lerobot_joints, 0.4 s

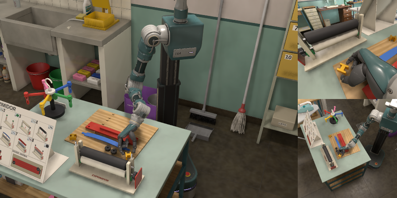R joints -6 16 8 107 -20 -66 102, 498 -383 36, 62 3 -78, 4 -100 -1, 24, tips 15 20 124, 15 74 125, 6 43 74, -10 40 66, -21 39 60. Torso joints 816. Base. Camera 1717 -585 1171, -81 20 -55, 23 97 2
{"j1.pos": -6.4, "j2.pos": 16.1, "j3.pos": 8.2, "j4.pos": 107.5, "j5.pos": -19.6, "j6.pos": -66.5, "j7.pos": 102.4, "grip.pos": 25, "thumb_x.pos": 14.7, "thumb_y.pos": 19.6, "thumb_z.pos": 124.2, "index_x.pos": 15.3, "index_y.pos": 74.4, "index_z.pos": 125.3, "middle_x.pos": 5.9, "middle_y.pos": 43.2, "middle_z.pos": 74.2, "ring_x.pos": -9.7, "ring_y.pos": 40.2, "ring_z.pos": 66.4, "little_x.pos": -21.2, "little_y.pos": 39.2, "little_z.pos": 59.8, "t1.pos": 815.5, "forward.pos": 0.0, "left.pos": 0.0, "turn_left.pos": 0.0}

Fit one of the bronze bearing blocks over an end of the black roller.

{"j1.pos": -6.2, "j2.pos": 16.2, "j3.pos": 8.3, "j4.pos": 106.9, "j5.pos": -19.5, "j6.pos": -66.1, "j7.pos": 102.5, "grip.pos": 14, "thumb_x.pos": 14.9, "thumb_y.pos": 27.4, "thumb_z.pos": 124.2, "index_x.pos": 14.7, "index_y.pos": 66.7, "index_z.pos": 125.3, "middle_x.pos": 5.8, "middle_y.pos": 43.2, "middle_z.pos": 74.3, "ring_x.pos": -9.8, "ring_y.pos": 40.2, "ring_z.pos": 66.5, "little_x.pos": -21.5, "little_y.pos": 38.7, "little_z.pos": 59.4, "t1.pos": 815.5, "forward.pos": 0.0, "left.pos": 0.1, "turn_left.pos": 0.0}
